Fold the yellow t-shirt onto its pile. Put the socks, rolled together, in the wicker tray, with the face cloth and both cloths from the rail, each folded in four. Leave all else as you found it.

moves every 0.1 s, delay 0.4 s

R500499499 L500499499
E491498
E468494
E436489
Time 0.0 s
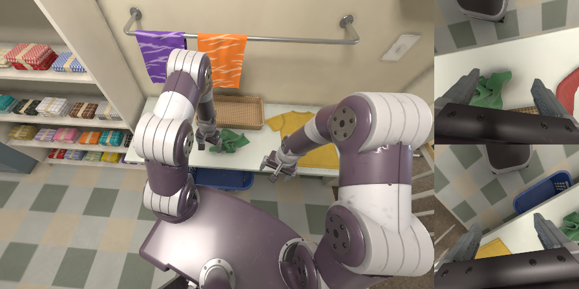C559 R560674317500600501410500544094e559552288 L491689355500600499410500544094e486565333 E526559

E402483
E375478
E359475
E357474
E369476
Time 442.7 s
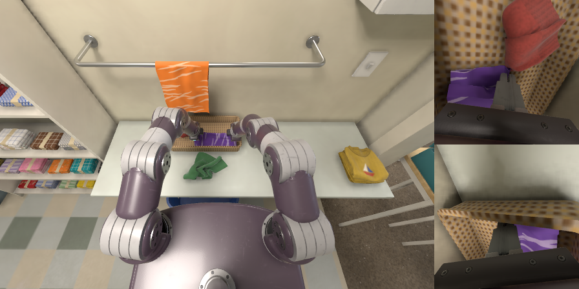C557 R524715403492588546500546411003e536611330 L472714403506588547500453588002e464606336 E500557

R501496506 L500495505
R501496506500500500527 L501496505500500500506
R500496504 L501496504
R500497503 L500497503
R500499504 L500499504
R500500506 L500500506
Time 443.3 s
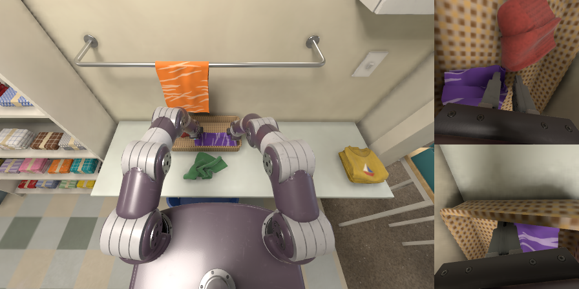C557 R524714404492589546500546411003e537612331 L472714404506588547500453588024e464606337 E500557

R500500508 L500500508
R500499507 L500499507
R500495506 L500495505e499504499
R500491502 L500490502e499499497
R500483498 L500483497
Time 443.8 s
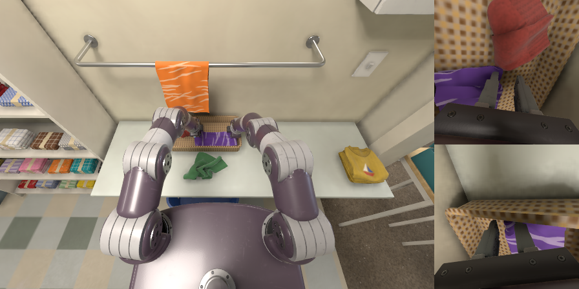C557 R524714408492589546501546411030e537613332 L473713408506588547500453588030e464607337 E500557

R500477492 L500477493
R500473485 L500474485
R500471478 L500471479
R500473471 L501472472
R500475466500500500500 L501475466
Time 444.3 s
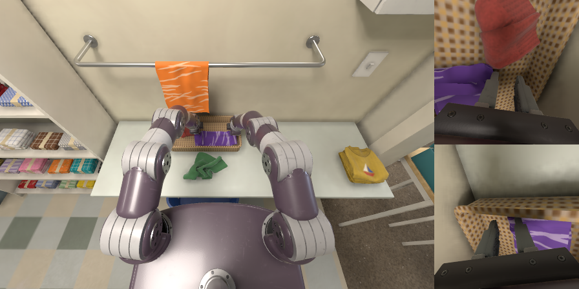C557 R524711410492589546500546411030e537612332 L472710410506588547500453588030e464606336 E500557

R500479462 L500479461
R500483461 L500482461
R499490474 L500490475
R499496489 L501496490
hold
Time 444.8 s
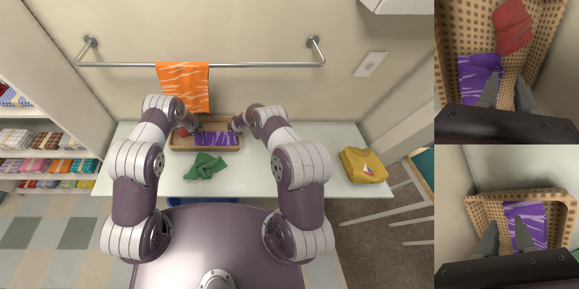C557 R524697398492588547500547412030e537593325 L472696398506588547500453588030e464588331 E500557

hold
hold
L500499498
hold
R500498498
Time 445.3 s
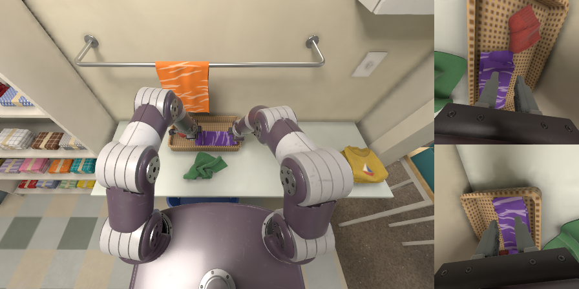C557 R524692388492588546500547412030e537587318 L473691388506588547500453588030e464580327 E500557

hold
hold
hold
hold
R498495486498500500503 L505495486498500499503
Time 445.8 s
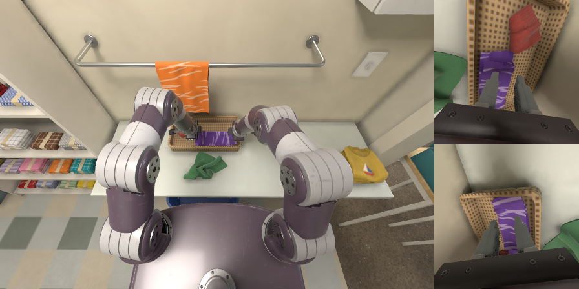C557 R524692388492588546500546411030e537586318 L473691388506588547500453588030e464580327 E500557

R496491474496500500505 L511491474496500499505
R495487468496500500500 L514487469496500499500
R495486469495500500503 L514485470495500500500
R495485473495500500500 L512484474495501500500
R495484477494500500500 L510483478494501499505
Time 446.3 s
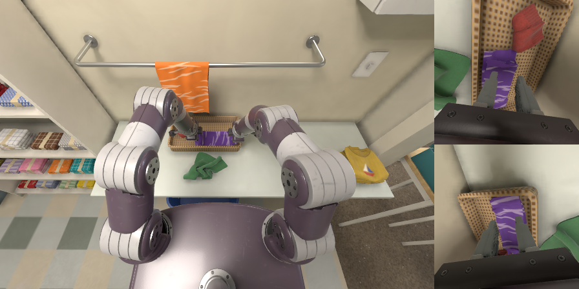C557 R524691384492589544500544410035e537585316 L474690384507589545500455589035e465579325 E500557

R496481481494499500500 L507481482494500499500
R497479485495499501500 L505479486495500499500
R499477490 L503477490
R500476494499500500503 L501475494
R500472496 L500472495500500500500
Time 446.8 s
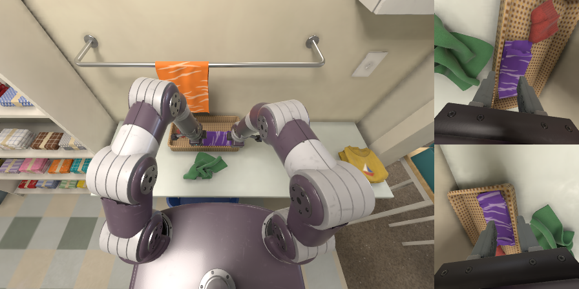C557 R521683371492593537500537407038e536574310 L480682371508593537500463593040e468568320 E500557

R499470496500500500500 L500470496
R499467496 L500467497501500500500
R500465497501500500500 L500465497
R500462497 L500462496
R500460498 L500459497
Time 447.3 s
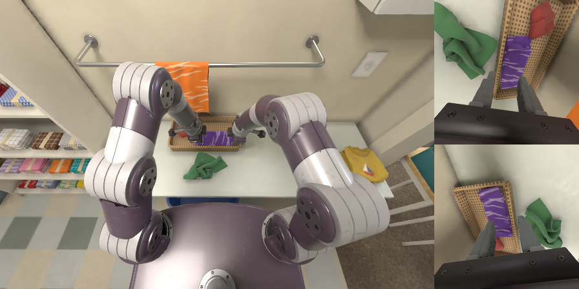C557 R521670367491594534500534406041e537564304 L481669367509594534499466594040e468556315 E500557

R500458498500500500500 L500457498501500500500
R500455499e505478484 L500455499e496490485
R500453499501500500500e504475485 L500454499e493485472
R501455500e504478486 L500455498e496494483
R501471499e503489490 L500470498
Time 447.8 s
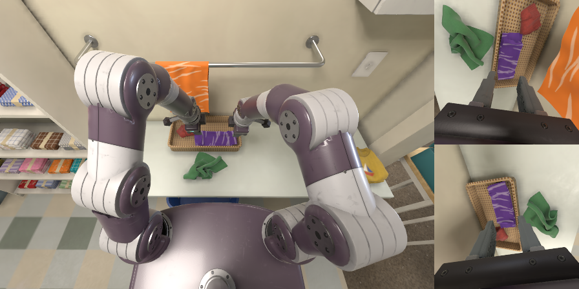C557 R521651366491593535500536407041e540554294 L481650366509593535500464593040e465544303 E500557

Re501496497
hold
hold
hold
L500499499501500500500
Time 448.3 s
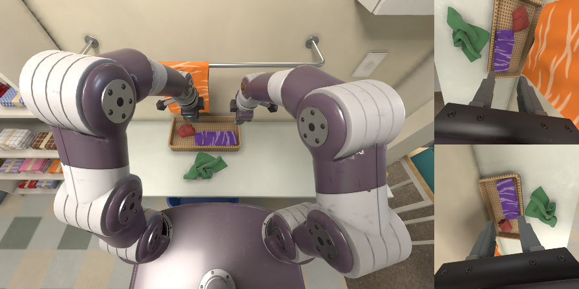C557 R521631366490593537500537407041e542544287 L481631366509593536500464593040e462537291 E500557

hold
R500500499
R500500500 L500499499
hold
hold
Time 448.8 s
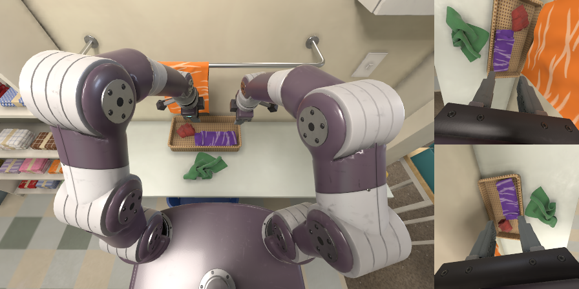C557 R521632366490593536500536407041e542544286 L481631366509593537500463593040e462537290 E500557

hold
R500497498 L500497498
R500494499e500494501 L500493498e500495500
R500488499e500488501 L500488499e500489501
R500482499e500482501 L500483499e500483501
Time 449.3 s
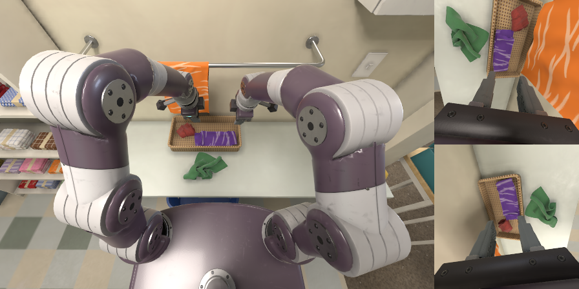C557 R521632366490593536500536407041e542544287 L481631366509593537500463593040e462537290 E500557

R500477499e500478500 L500478499e500479501
R500473499e500475499 L500472499e499475499
R500471498e500475499 L500470499e499475498
R500474498e500476499 L500474499e499477499
R499476499e500478500 L500477499e500478500
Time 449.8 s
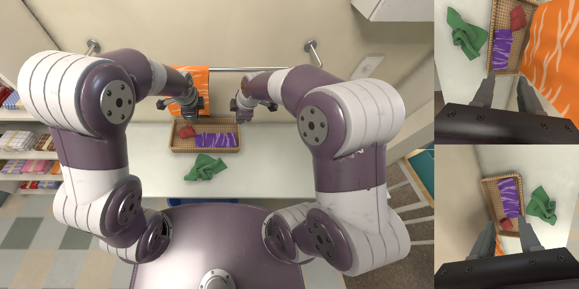C557 R521631366490593536500536407041e542545286 L481631366509593537500463593040e462538290 E500557

R500478500e500479501 L500478499e500478501
R500478499e500478501 L500478499e500478500
R500477499e500478500 L500477498e500478500
R500477498e500478500 L500477498e500478500
R500476498e500478500 L500476498e500478500
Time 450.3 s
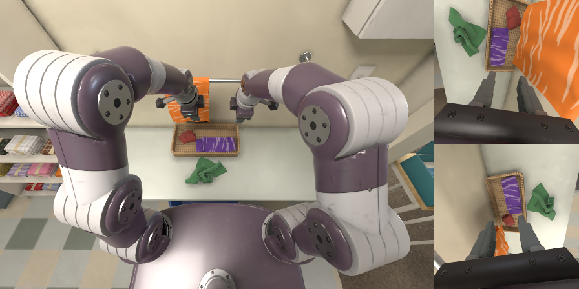C557 R521630366490593536500536407041e542544286 L481629366509593537500463593040e462538289 E500557

R500478499e500478501 L500477499e500478501
R500476499e500478501 L500477499e500477501
R500476499e500477500 L500477499e500477501
R500477499e500477500 L500476499e500477500
R500479498e500478501 L500478498e500478501
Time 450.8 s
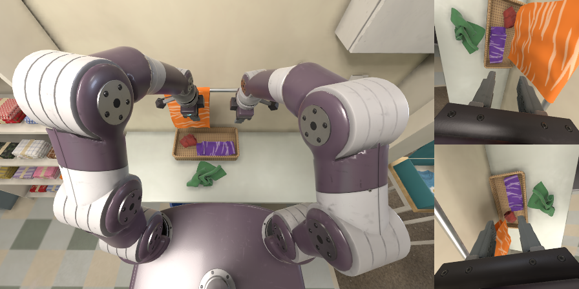C557 R521630366490593536500536407041e542544286 L481629366509593537500463593040e462538289 E500557

R500482498e500479502 L500482498e500479503
R500487498e499484503 L500487499e500484503
R500494499
hold
hold
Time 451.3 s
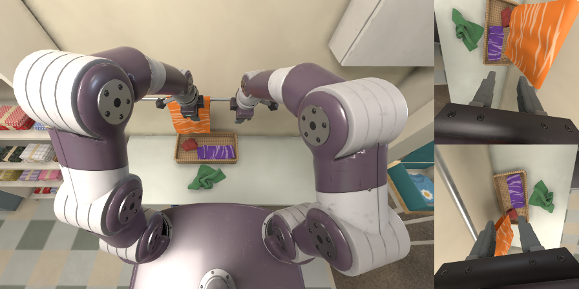C557 R521630366490593536500536407041e542544286 L481630366509593537500463593040e462538289 E500557

hold
hold
hold
B500506500
B500520500
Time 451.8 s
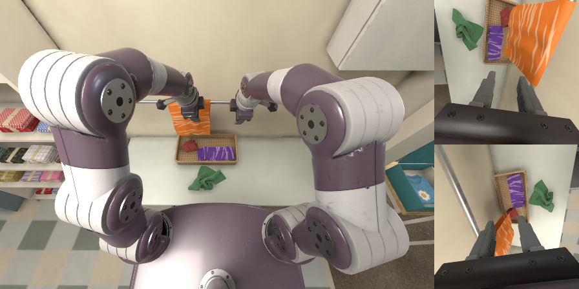C557 R521632366491593536500536407041e542544287 L481631366509593537500463593040e462537290 E500557

B500535500
B500546500
L489499498 B500552500
B501552500
B501544500
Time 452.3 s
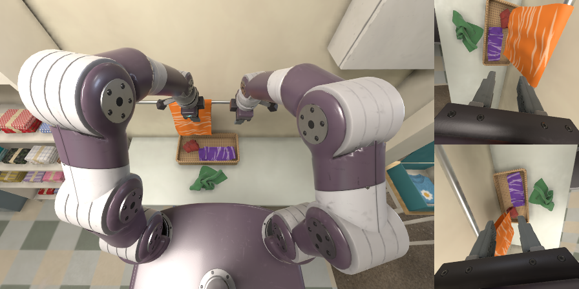C557 R520632366490593536500536407041e540543287 L480631366508593537500463593040e460537290 E500557

R507499499 B500531500
B500515500
hold
hold
L502499499500500500500
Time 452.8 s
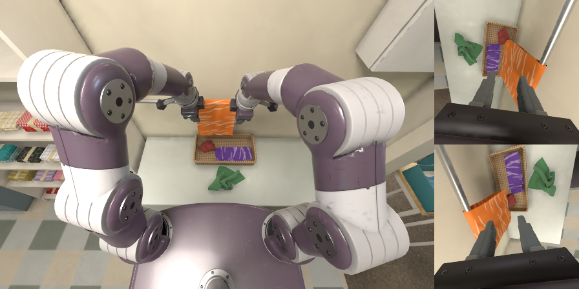C557 R522631366491593536500536407041e548543287 L482631366510593537499463593040e468537290 E500557

hold
hold
hold
hold
hold
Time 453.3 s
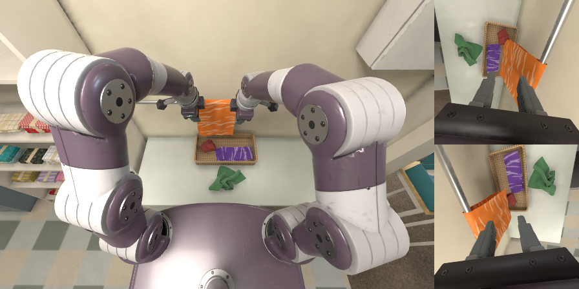C557 R520631366490593536500536407041e540543287 L480631366509593537500463593040e460537290 E500557

hold
hold
R499497508499500499500 L501498508499500501500
R498495516498501498500 L501498516498499501500
R498495520497501498500 L501499520497499502500
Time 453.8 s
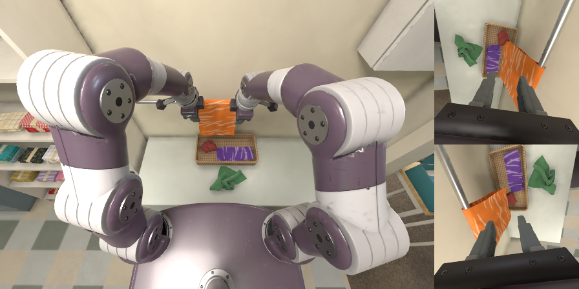C557 R521631366491593536500536407041e542543287 L481631366509593537500463593040e462537290 E500557

R499496521498501498503 L502499520497499502503
R500496519498501498500 L503499518498499502500
R500496516498501499500 L502498516498500502500
R500497514498501499500 L501498514498500502500
R500498515499501498500 L501499514498499502500
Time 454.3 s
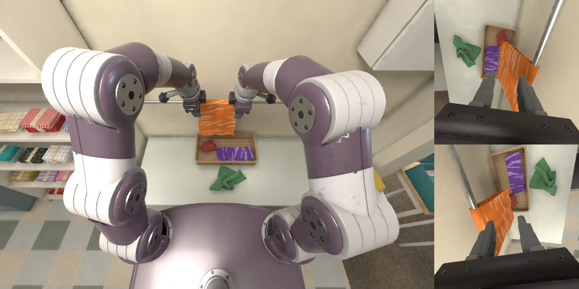C557 R521630373493594533500533406043e541545292 L482630373507594533500467594040e463539295 E500557

R500500515498500498500 L501500515498499501500
R499501514498500499500 L501501515498500501500
R499502513498500499500 L501503514498500501500
R500503512498500499500 L501504512498500501500
R500503512499500499500 L501505510498500501500
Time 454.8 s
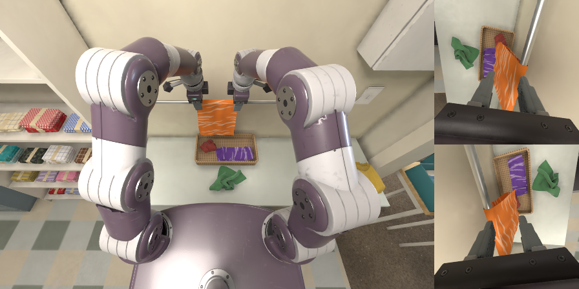C557 R521629382496596529500529404044e538549301 L483630382503596529500471596043e465544304 E500557

R500505511499501499500 L501506510499500501500
R500506510498501498500 L500506510499500501500
R500507508498500499500 L500506509498500501500
R500505504 L500504505
R501501501500500500500
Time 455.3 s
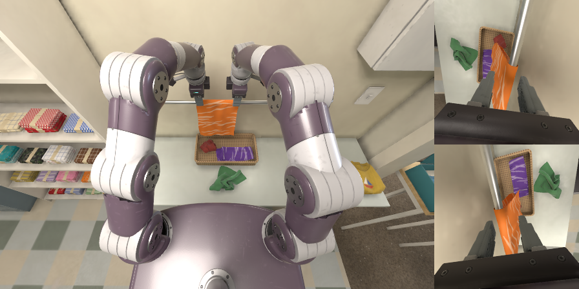C557 R520631390498597525500525403044e537554309 L483632389501597524500476597043e467550312 E500557

hold
R500498497
L500499498
hold
hold
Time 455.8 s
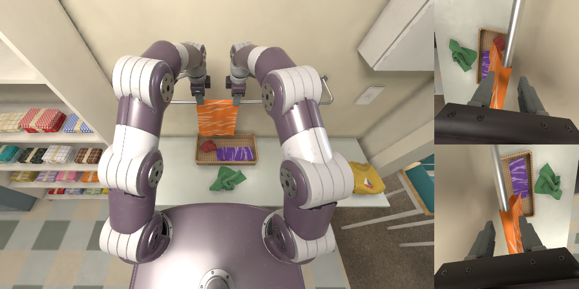C557 R521634393500598522500522402044e536558314 L483635393500598522500478598043e468554316 E500557

R499499500 L499500500
R499499500
hold
R500499498
hold
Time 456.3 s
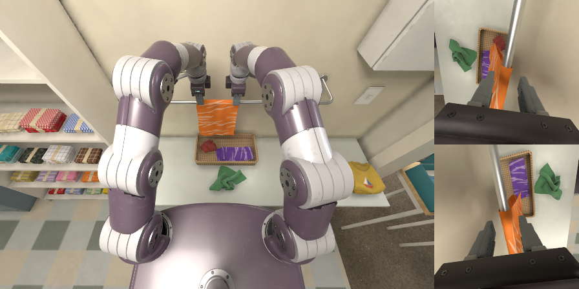C557 R521634393500597522500522403044e536558314 L483635393500597522500478597043e468554316 E500557

R502501498 L500500498
R504504498 L500504496
R505507499500500500496 L500508496500500500497
R503509500 L501509499
R501509501500500500496 L501509501500500500495
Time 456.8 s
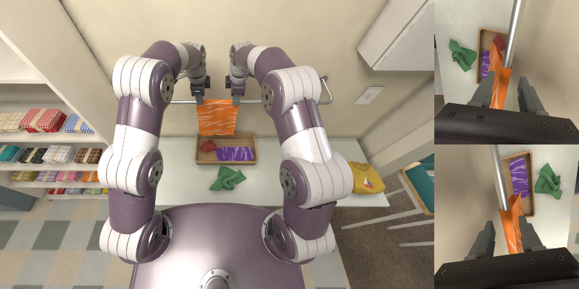C557 R520634393500597522500522403044e536558315 L483635393500597522500478597043e468554316 E500557

R500508501 L500509501
R499506500 L499508501
R499504500 L499506500
R500503499 L500503499
hold
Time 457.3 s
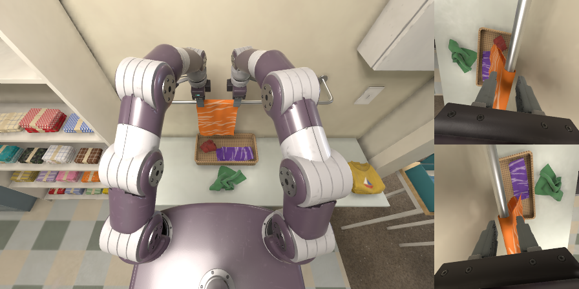C557 R522638394500598522500522402036e536560316 L483640393500598522500478598036e468556317 E500557

hold
hold
hold
hold
hold
L500499498
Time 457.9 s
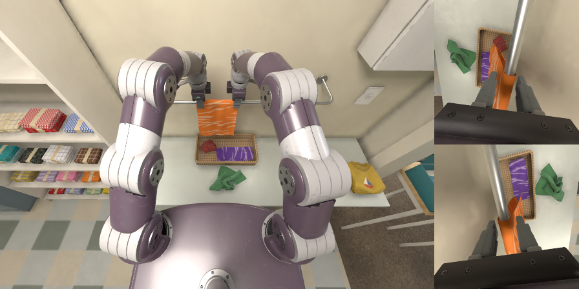C557 R522640394500597522500522403036e536561317 L483642393500598522500478598036e468557319 E500557

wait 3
R500499499500500500496 L500499499500500500496
L499498500
R500499499500500500496 L499498500501500500496
L500499499
R500499498501500500496 L500499498500500500496
L500499498
R500499498500500500496 L500499498500500500496
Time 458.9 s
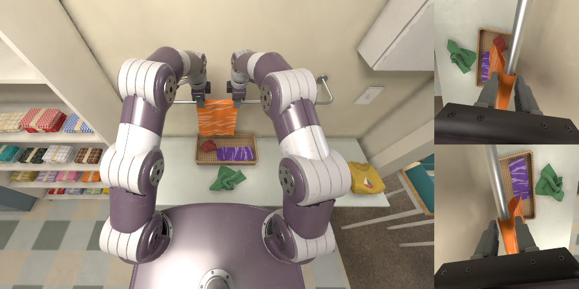C557 R522640394500598522500522402028e536561317 L483642394500597522500478597028e468557319 E500557

hold
R500499497500500500496 L500499497500500500496
hold
R500499497500500500496 L500500498500499500496
hold
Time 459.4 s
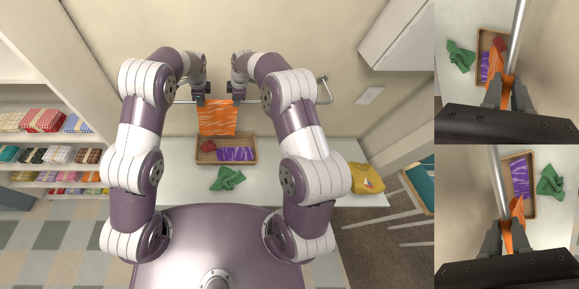C557 R522640394500597523500523403021e536561316 L483642393500597523500477597021e468557318 E500557

L500499498500500500500
hold
hold
hold
hold
hold
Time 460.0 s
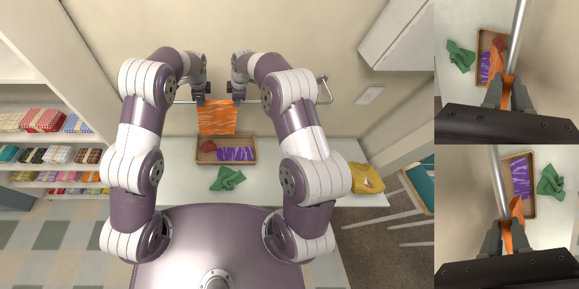C557 R522640394500597523500523403021e536561316 L483642393500597523500477597020e468557318 E500557

hold
R500498497 L500498497
R500497497 L500497497
R500495497 L500496497
R500494497 L500494497
R500492496 L500493496
R500492496 L500492496
R500493496500500499506 L500493496
R500497497500500500506 L500494496
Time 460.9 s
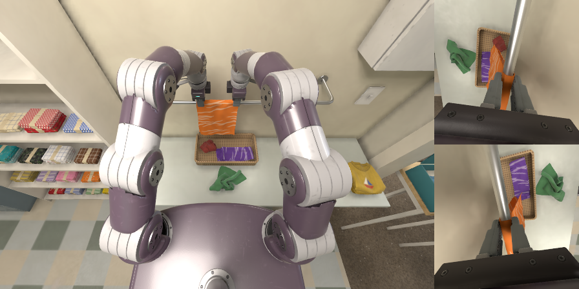C557 R522640394500597522500522403021e536560315 L483642393500597522500478597020e468557317 E500557

R500497499500500500506 L500496497499500500496
R500497499500500500506 L500498498499500500496
R500496499500500500506 L500497499
R500496498500500500506 L500498498500500500497
R500498498500500500506 L500498498
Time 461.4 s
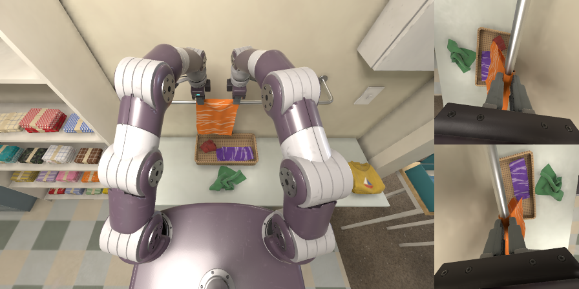C557 R522637394500597523500523403012e536559316 L483639393500597523500477597017e468555317 E500557

R500499498500500500506 L500499498500500500497
R500499498500500500506
R500499499500500500490 L500499499500500500497
hold
hold
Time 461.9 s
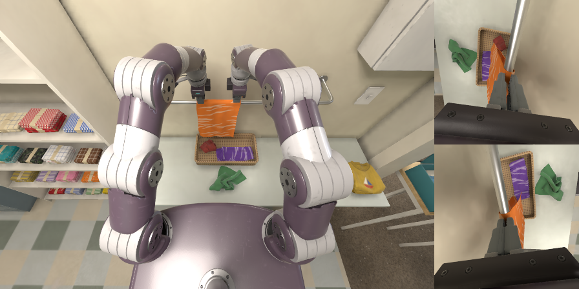C557 R522636394500597523500523403001e536559315 L483638393500597522500478597003e468555317 E500557

hold
hold
hold
hold
hold
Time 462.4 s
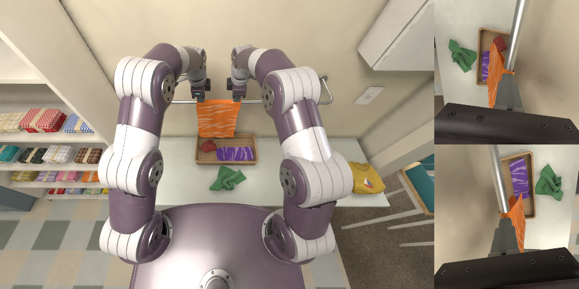C557 R522636394500597523500523403000e536559315 L483638393500598522500478598000e468555317 E500557

hold
hold
hold
hold
hold
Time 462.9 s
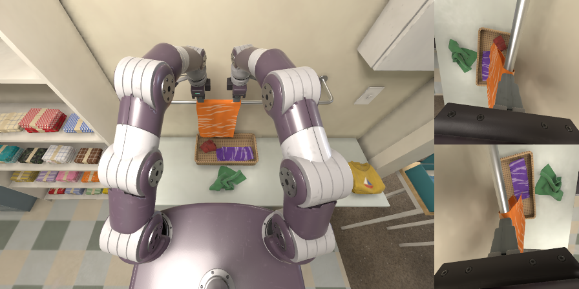C557 R522636394500597523500523403000e536559315 L483638393500597522500478597000e468555317 E500557

R500497497500500500510 L499497498500500500510
R499495496500500500522 L499496497500500500522
R499497492 L499497493
R500500488500500500518 L499500488501500500518
R500501486 L500501486
R500502487 L500502487
R500502492 L500502492
R500502498 L500502497
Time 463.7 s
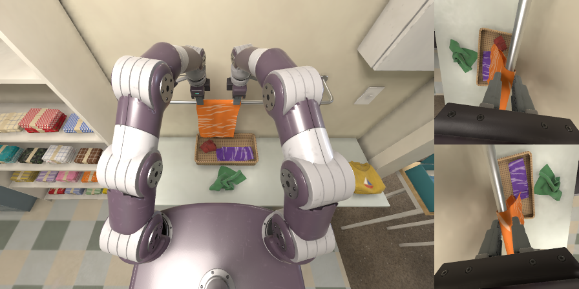C557 R522635392500597522500522403037e536558314 L483637391500597522500478597037e468554316 E500557

R500503501 L500503501
R500502501
R500500501 L500501500
R500499501 L500500499
R500499501
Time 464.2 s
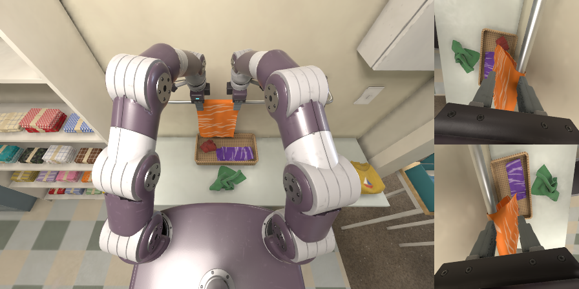C557 R522637388500597522500522403040e536556312 L483638388500597523500477597040e468552314 E500557

R500500502 L500500500
R500500502 L500500501
R500501502
R500501501 L500500500
R500501501 L500500500
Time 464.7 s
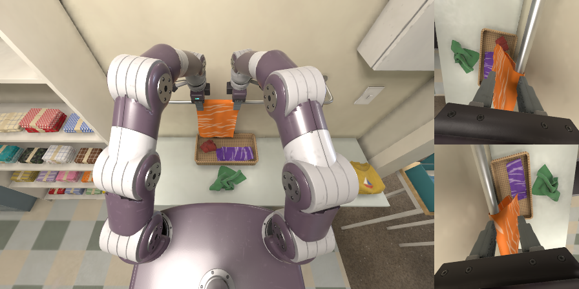C557 R522637390500597522500522403040e536557313 L483639388500597523500477597040e468552314 E500557

R500501501
R500501501 L500500500
R500499503 L500497502
R500498506 L499495504
R500498506 L500500508
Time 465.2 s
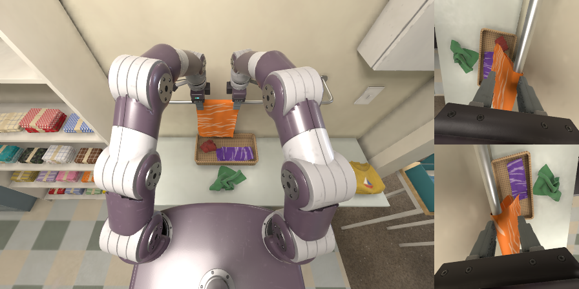C557 R522638391500597522500522403040e536558314 L483639389500597523500477597040e468553315 E500557

R500500503500500500497 L500507510500500500497
R500504502500500500497 L500510507
R500507501 L500509503
R500508500 L500508501
R500507500 L500507500
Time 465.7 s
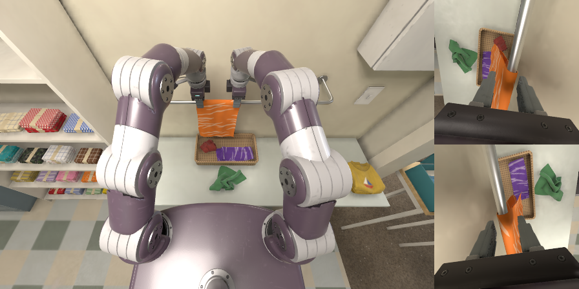C557 R522638394500598522500522402040e536560316 L483639392500597522500478597038e468554316 E500557

R500504499 L500504500
hold
hold
hold
hold
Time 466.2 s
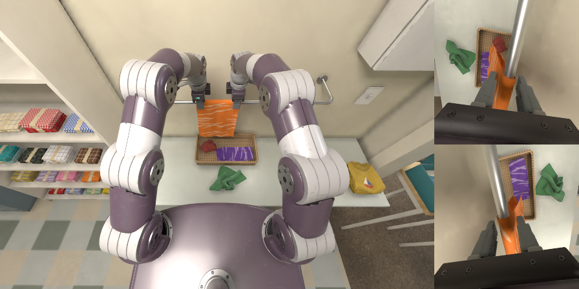C557 R522642395500598522500522402037e536562318 L483644394500597523500477597037e468558319 E500557

hold
hold
hold
R500499498
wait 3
R500499499501500500497 L500499498500500500497
hold
R500499499500500500497 L500499498500500500497
R500499498500500500497
R500499498500500500497 L500499499500500500497
R500499499500500500497
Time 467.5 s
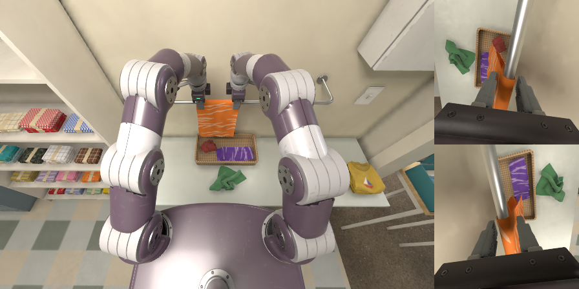C557 R522642395500597523500523403036e536562317 L483644394500597523500477597034e468558319 E500557

R500499499500500500497
hold
R500499498500500500497 L500499499500500500497
hold
R500499498500500500497 L499499498500500500497
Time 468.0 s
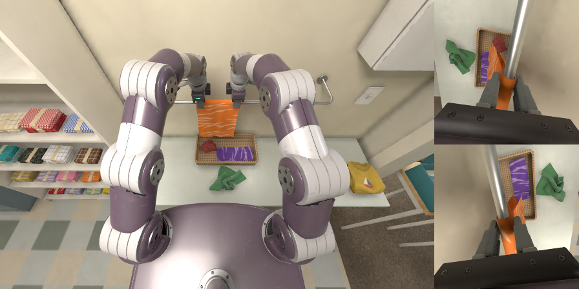C557 R522642395500597523500523403028e536562317 L483644394500597522500478597028e468558320 E500557

hold
R500499497500500500497 L500499498500500500497
hold
R500500497500500500497 L500499498501500500497
hold
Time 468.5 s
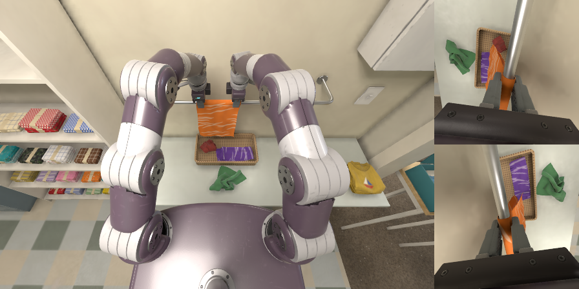C557 R522642395500597523500523403021e536562317 L483644394500597522500478597022e468558319 E500557

L500499498500499500497
hold
L500499498500500500500
R500499497 L500498497
R500498497 L500497497
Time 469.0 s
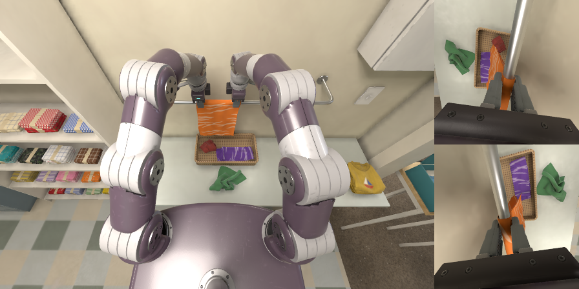C557 R522642395500597523500523403021e536562317 L483644394500597523500477597020e468558319 E500557

R500496496 L500496497
R500495496 L500494496
R500494496 L500493496
R500494496 L500493496
R500493495 L500493496
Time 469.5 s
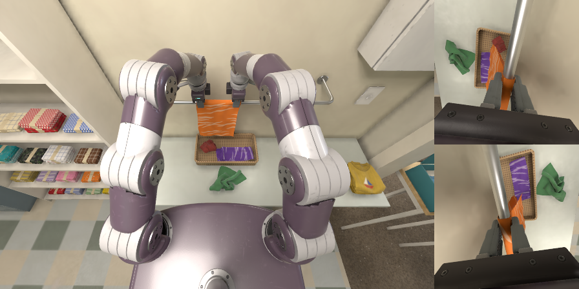C557 R522642394500597523500523403021e536562317 L483644394500597523500477597020e468558318 E500557

R500493495 L500494496
hold
hold
hold
hold
